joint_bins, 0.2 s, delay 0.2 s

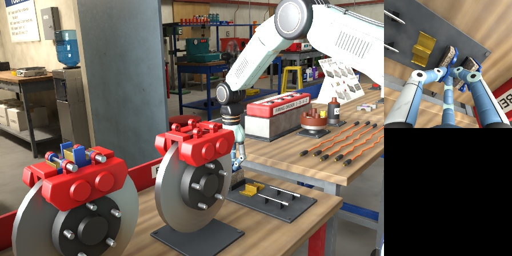R joints 7 51 74 1 47 -13, 582 -72 802, -1 0 -100, 99 10 -1, 1, tips 0 -11 146, 6 4 145, -6 4 145. Torso joints 262. Base. Camera -156 696 1226, 75 -61 -26, -64 -77 -5

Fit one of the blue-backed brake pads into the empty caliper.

128 121 130 128 133 128 19 128 128 128 128 128 128 128 128 128 128 128 128 128
